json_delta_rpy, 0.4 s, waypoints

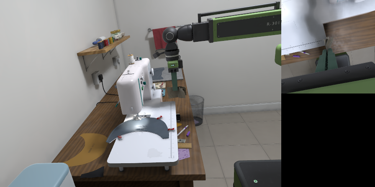R 613 -40 898, 0 1 -100, 0 -100 -1, 3. Camera 602 919 1253, 18 -92 -35, -98 -14 -15

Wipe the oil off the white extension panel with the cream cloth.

{"arm": {"position": {"x": -6.1, "y": -122.5, "z": -0.1}, "rotation": {"roll": -0.5, "pitch": 0.0, "yaw": 0.0}, "grip": 0.05}}
